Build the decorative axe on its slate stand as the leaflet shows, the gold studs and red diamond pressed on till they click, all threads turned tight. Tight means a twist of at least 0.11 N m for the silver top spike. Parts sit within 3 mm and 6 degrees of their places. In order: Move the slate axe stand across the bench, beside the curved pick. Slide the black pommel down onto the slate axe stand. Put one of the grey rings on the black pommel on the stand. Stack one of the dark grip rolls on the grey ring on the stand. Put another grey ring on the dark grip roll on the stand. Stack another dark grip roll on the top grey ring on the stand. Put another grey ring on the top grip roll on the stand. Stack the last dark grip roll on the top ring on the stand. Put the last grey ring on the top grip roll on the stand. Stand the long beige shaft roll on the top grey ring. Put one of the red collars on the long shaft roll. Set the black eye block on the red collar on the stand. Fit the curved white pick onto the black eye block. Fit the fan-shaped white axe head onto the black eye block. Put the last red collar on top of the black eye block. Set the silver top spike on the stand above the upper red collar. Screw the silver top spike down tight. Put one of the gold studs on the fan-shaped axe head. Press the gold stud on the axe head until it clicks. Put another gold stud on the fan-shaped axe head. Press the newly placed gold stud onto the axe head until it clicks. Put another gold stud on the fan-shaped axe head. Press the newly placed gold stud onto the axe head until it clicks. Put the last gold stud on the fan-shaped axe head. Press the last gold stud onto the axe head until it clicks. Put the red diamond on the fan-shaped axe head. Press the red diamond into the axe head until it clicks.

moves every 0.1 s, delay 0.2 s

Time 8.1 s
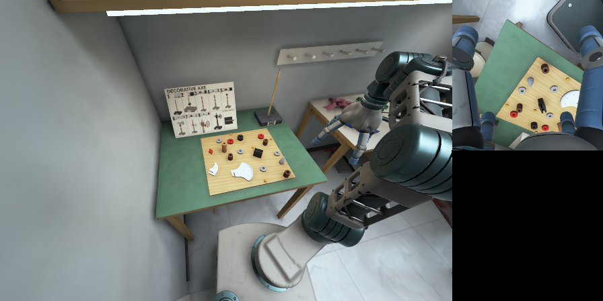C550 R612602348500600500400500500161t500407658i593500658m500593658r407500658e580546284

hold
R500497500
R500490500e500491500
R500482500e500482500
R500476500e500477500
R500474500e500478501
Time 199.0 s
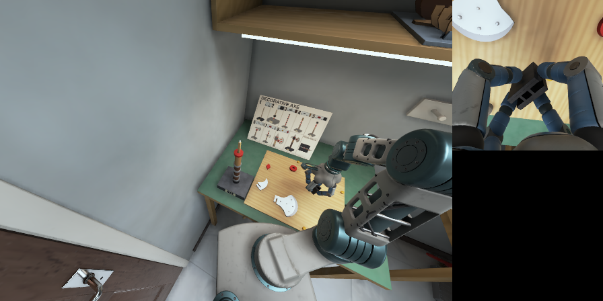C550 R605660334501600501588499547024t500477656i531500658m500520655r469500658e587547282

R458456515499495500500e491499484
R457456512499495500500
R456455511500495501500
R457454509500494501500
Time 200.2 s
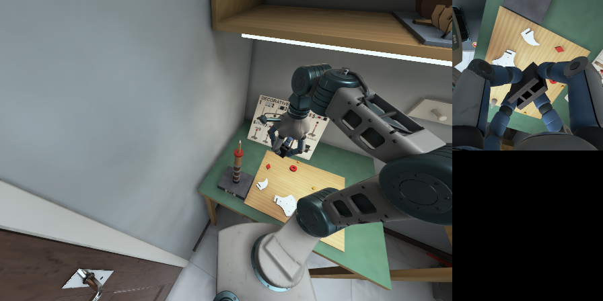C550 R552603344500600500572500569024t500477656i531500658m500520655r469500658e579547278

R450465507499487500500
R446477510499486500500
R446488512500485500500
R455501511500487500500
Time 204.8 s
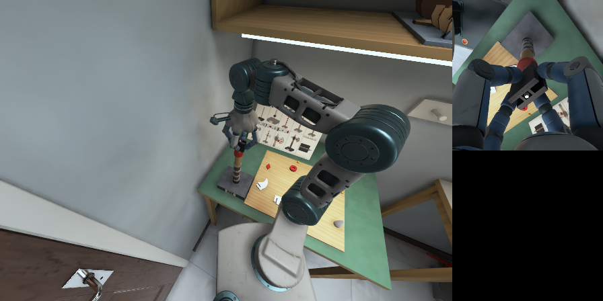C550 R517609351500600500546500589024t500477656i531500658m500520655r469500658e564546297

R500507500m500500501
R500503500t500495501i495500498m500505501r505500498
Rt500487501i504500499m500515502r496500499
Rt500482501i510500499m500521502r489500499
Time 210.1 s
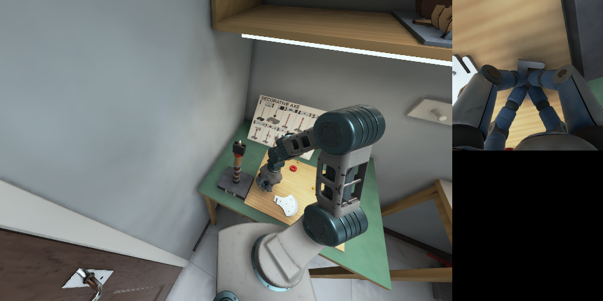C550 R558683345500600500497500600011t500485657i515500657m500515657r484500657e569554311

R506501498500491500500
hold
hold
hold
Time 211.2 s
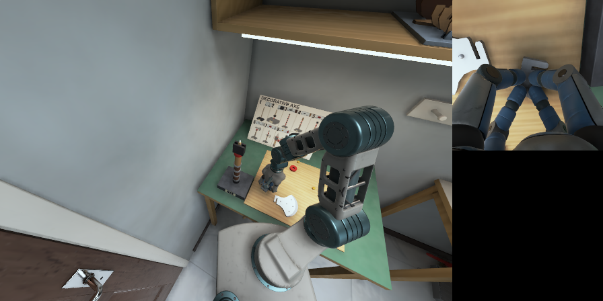C550 R560680344500600500484500599015t500483658i515500657m500516658r484500657e571553308

R500486500
R500492500
hold
hold
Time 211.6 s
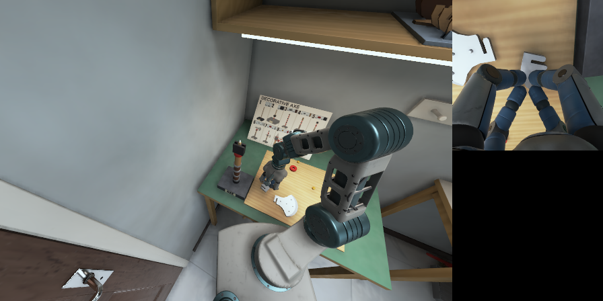C550 R560674344500600500484500599013t500484657i515500657m500516658r484500657e573551303

Ri501500501r499500501
Rt500489504i515500505m500511503r484500506
Rt500464508i551500507m500536507r453500508
Rt500439505i588500493m500558505r415500495
Rt500442499i586500482m500565498r416500484
Rt500459494m500549493r432500472
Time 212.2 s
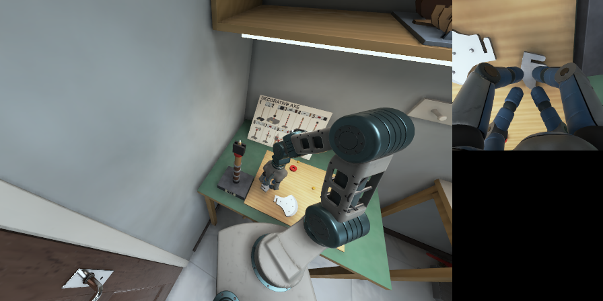C550 R560674344500600500484500599053t500463664i542500665m500534663r459500665e573551303

Rt500477493i527500485r467500481
Ri514500490r483500487
Ri510500492r493500494
Rt500504499i508500493m500496499
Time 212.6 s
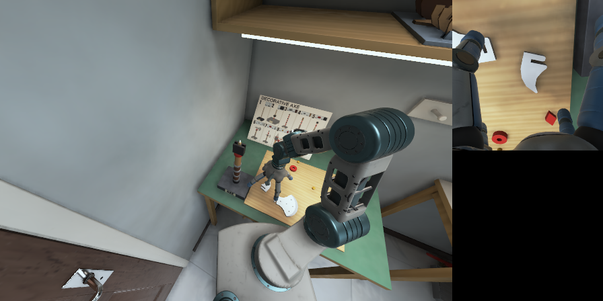C550 R560674344500600500484500599161t500409659i615500646m500591659r381500643e573551303

Rt500512500m500489500
hold
Rt500511500m500489500
Rt500511499m500490499
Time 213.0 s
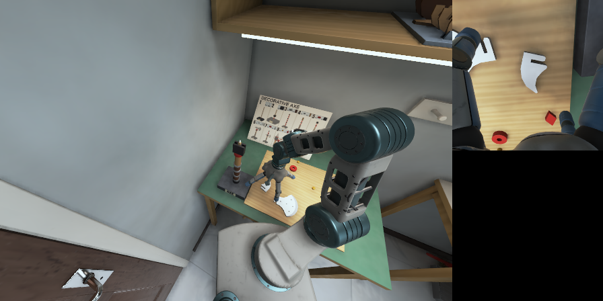C550 R560674344500600500484500599152t500415658i623500638m500586658r376500639e573551303

Rt500511499m500490499
Rt500511500m500490500
Rt500513500m500489500
Rt500513500m500488500
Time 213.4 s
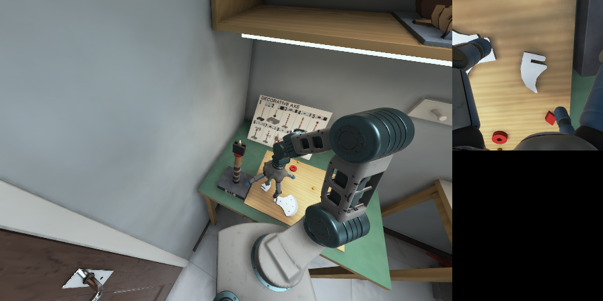C550 R560674344500600500484500599126t500429657i624500638m500574658r376500639e573551303

Rt500512500m500489500
Rt500512500m500489500
Rt500512500m500488500
Rt500512500m500488500
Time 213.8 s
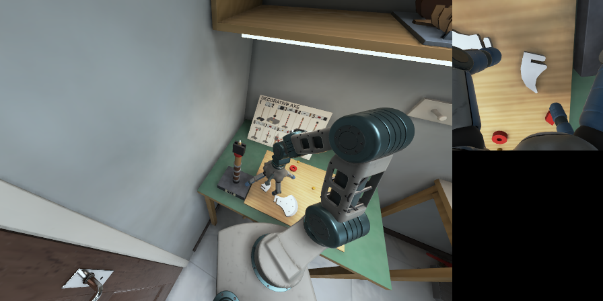C550 R560674344500600500484500599099t500444657i624500638m500561658r376500639e573551303

Rt500512500m500488500
Rt500512500m500488500
Rt500512500m500487500
Rt500512500m500487500
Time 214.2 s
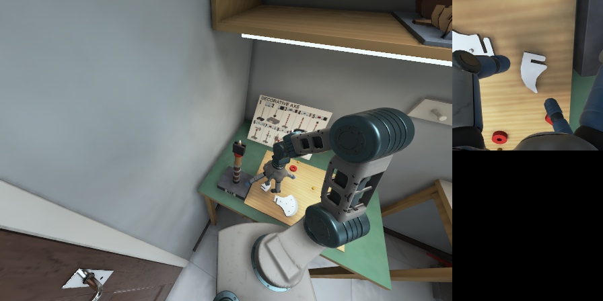C550 R560674344500600500484500599070t500459657i624500638m500548658r376500639e573551303

Rt500512500m500487500
Rt500505500m500487500
Rt500505500m500492500
Rt500506498i499500501m500492497
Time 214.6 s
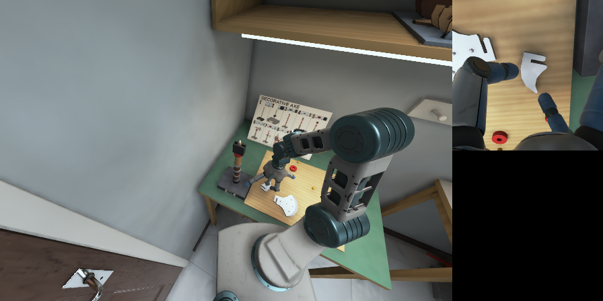C550 R560674344500600500484500599041t500474658i624500638m500533658r376500639e573551303

Rt500502500i501500500m500496500
Rt500506498i498500502m500489496r501500501
Rt500498501i501500500m500499501r499500499
hold
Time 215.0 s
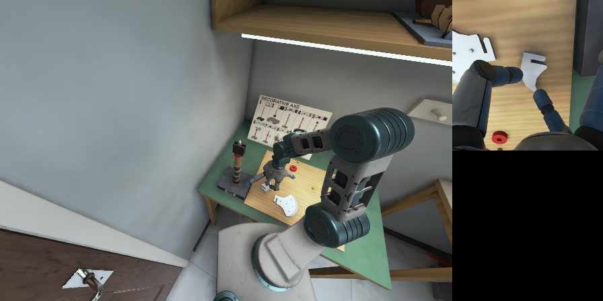C550 R560674344500600500484500599028t500478657i624500638m500524657r376500639e573551303

Rr499500499
hold
hold
R499499501500494500500
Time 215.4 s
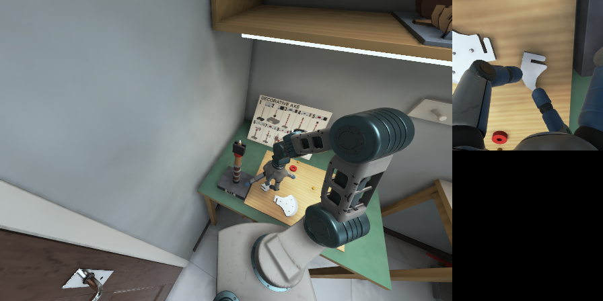C550 R560674344500600500484500599028t500477657i624500638m500523657r376500638e573551303

R499498501500487500500
R498498502500481500500
R498498502500479500500
R498498502500482500500
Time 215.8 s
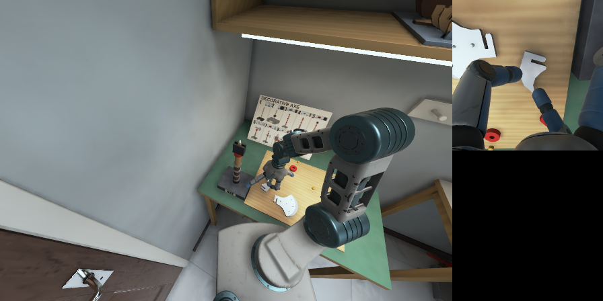C550 R560674344500600500468500595028t500476657i624500638m500523657r376500638e573551303

R498498501500486500500
R499499500500492500500
hold
hold
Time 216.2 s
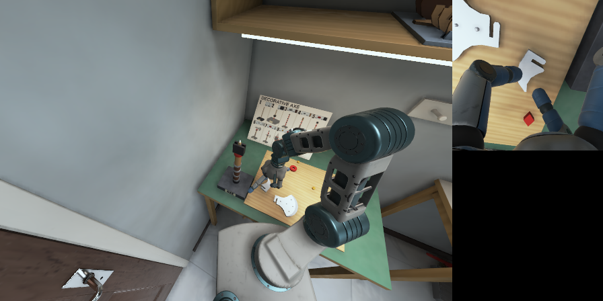C550 R559673345500600500448500586028t500476657i624500638m500523657r376500638e572551303

R500509500500501499500
R500517500
R500522500
R501521499501500500500
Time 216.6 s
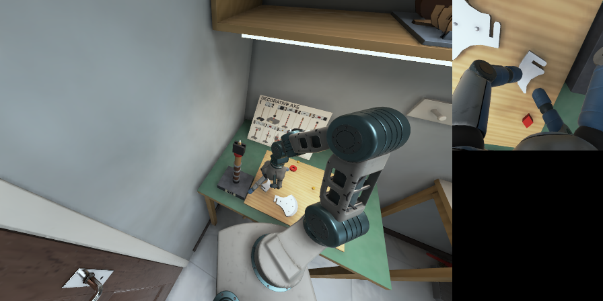C550 R559677345500600500449501586028t500476657i624500638m500523657r376500638e571552306

R500516499
R500510500
hold
R500501500
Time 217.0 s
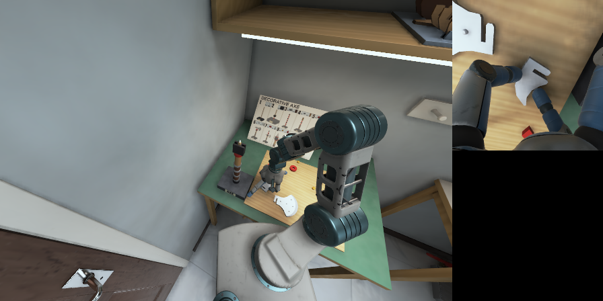C550 R559684344501600500449500586028t500476657i624500638m500523657r376500638e569555312

Rt500501499m500498499
Rt500504498i498500502m500493497r502500502
Rt500505498i495500505m500492497r506500505
Ri493500506r507500506
Rt500504499i493500506m500494498r507500506
Ri493500506m500495498r507500505
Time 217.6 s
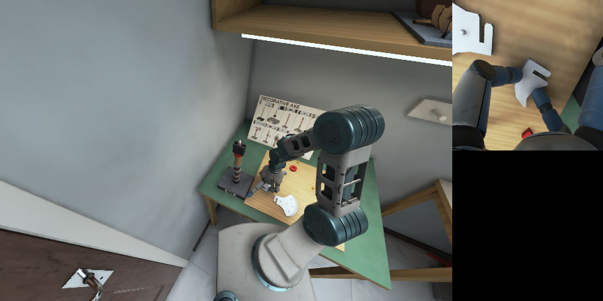C550 R559684345501600500449500586022t500479656i622500640m500519656r379500641e569555312

Ri493500505r507500505
Ri494500505r507500505
Ri495500504r507500505
R500501500i494500504r507500505
